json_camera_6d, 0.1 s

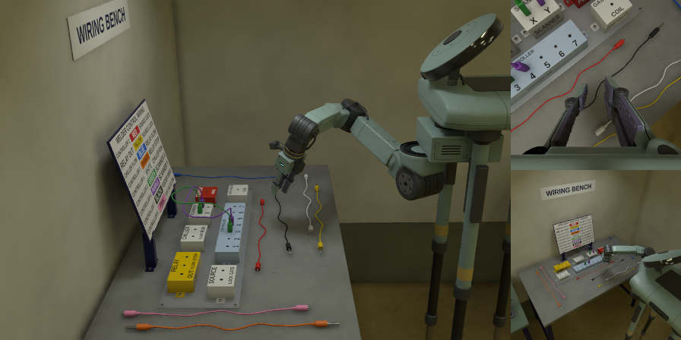R 76 57 1867, -27 73 63, 67 -33 67, 28. Base. Camera 877, -3 -93 -37
{"arm": {"position": [0.076, 0.057, 1.867], "rotation": [-0.697, -0.595, 0.399, 0.666, -0.332, 0.669], "gripper": 0.028}, "base": [0.000, 0.000, 0.000]}

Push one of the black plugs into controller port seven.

{"arm": {"position": [0.111, 0.060, 1.842], "rotation": [-0.617, -0.488, 0.618, 0.783, -0.305, 0.542], "gripper": 0.028}, "base": [0.000, 0.000, 0.000]}
